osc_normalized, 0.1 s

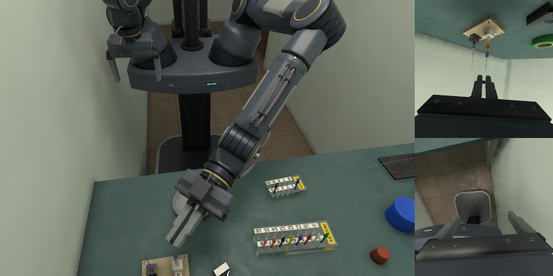R 261 -165 187, 0 0 -100, 0 -100 0, 110. L 730 -50 130, 72 -61 -33, 64 76 0, 7. Camera 936 -3 599, -70 5 -71, 7 100 0

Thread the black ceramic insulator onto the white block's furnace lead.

[0.000, 0.000, 0.000, 0.000, 0.000, 0.000, -1.00, 0.006, 0.002, -0.049, 0.000, 0.000, 0.000, 0.92]
